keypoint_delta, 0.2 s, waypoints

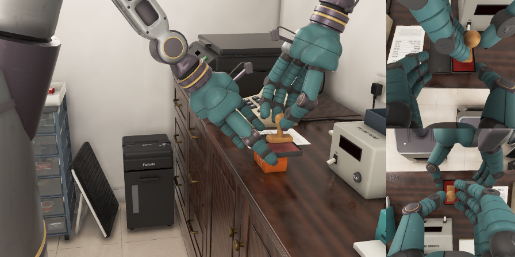R 228 325 971, -36 93 -6, -17 0 98, 27, tips 0 -28 232, 37 22 234, 0 28 235, -37 24 234. L 172 410 1003, 66 74 13, 19 0 -98, 141, tips 0 89 232, 37 -74 235, 0 -81 234, -37 -75 235. Camera 480, 0 35 94, 100 -1 0

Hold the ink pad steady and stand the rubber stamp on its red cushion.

R499503502497501514502501485t500505499i500501500m500493498r500501500 L500500500497500515503500485t500497501i500500500m500505500
